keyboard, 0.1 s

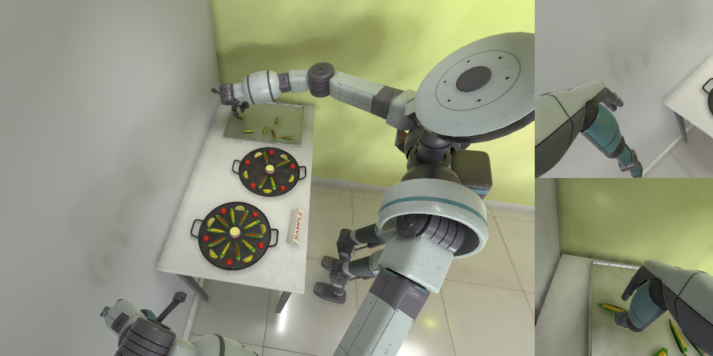R -129 1010 1156, -8 99 9, 62 -2 79, 15, tips 21 33 154, 23 83 155, 9 55 93. L -301 775 70, 0 100 0, 93 0 -37, 119, tips 21 13 152, 30 -130 154, 6 -130 154. Base. Camera 1925, 3 82 57, 100 -3 0

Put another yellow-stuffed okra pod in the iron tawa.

R> f6
